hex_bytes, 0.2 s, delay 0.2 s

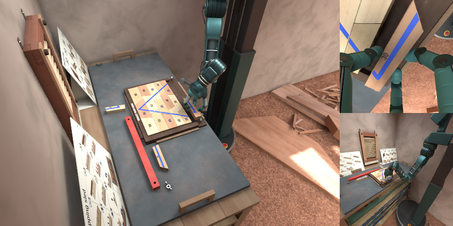R 129 796 807, -9 100 -1, 92 9 39, 33, tips 0 -31 153, 19 11 150, -18 11 150. Base. Camera 872, 0 72 69, 100 -1 0

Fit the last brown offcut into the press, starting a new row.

803808845800800800E0D800800800800800800800800800800800800
